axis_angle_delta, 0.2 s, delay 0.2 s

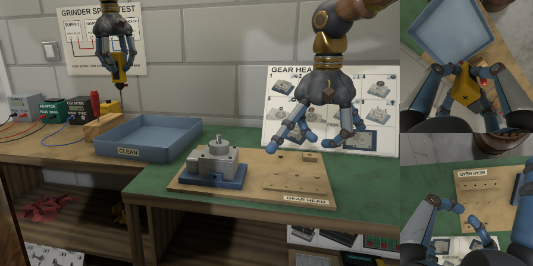R 582 -316 985, 0 0 -100, 64 77 0, 19, tips 0 -19 163, 146 0 157, 0 19 163, -146 0 157. L 710 382 1145, 0 0 -100, -98 -22 0, 36, tips 0 27 178, 28 0 179, 1 -28 178, -27 0 178. Base. Camera -123 -333 1251, 85 41 -33, 42 -91 -4

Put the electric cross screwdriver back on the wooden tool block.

right position: 0.0 0.0 0.0; gripper: 1.9; thumb: 0.0 0.0 0.0; index: 0.0 0.0 0.0; middle: 0.0 0.0 0.0; ring: 0.0 0.0 0.0
left position: 4.5 9.0 -0.1; rotation: 0.22 -0.03 -0.98 2.1; gripper: 2.1; thumb: -0.1 -1.9 -1.0; index: -3.0 -0.1 -1.8; middle: -0.1 2.8 -1.6; ring: 2.9 0.0 -1.6
base: 0.0 0.0 0.0
